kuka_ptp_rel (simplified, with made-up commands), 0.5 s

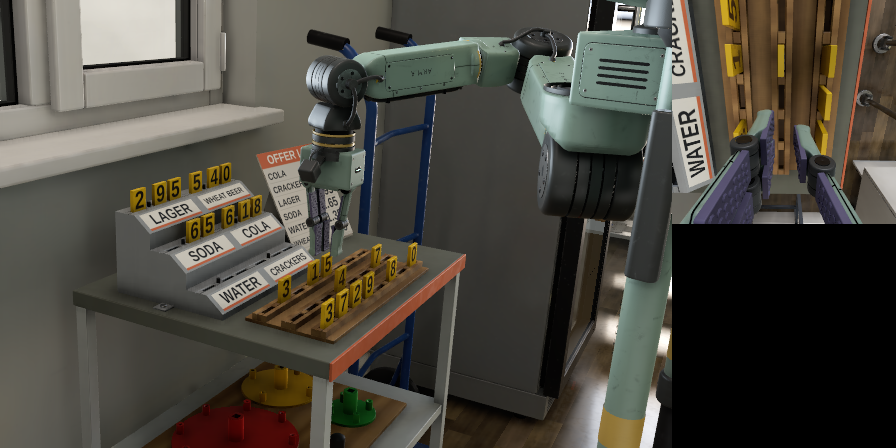R joints 60 107 -84 128 -74 84 -32, 594 39 110, 1 0 -100, -99 -17 -1, 16. Torso joints 619. Base. Camera -98 968 485, 57 -77 -28, -80 -60 5

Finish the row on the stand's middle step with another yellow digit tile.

PTP_REL {A1 5.33, A2 -1.29, A3 -1.64, A4 7.82, A5 -3.04, A6 -2.27, A7 2.11}
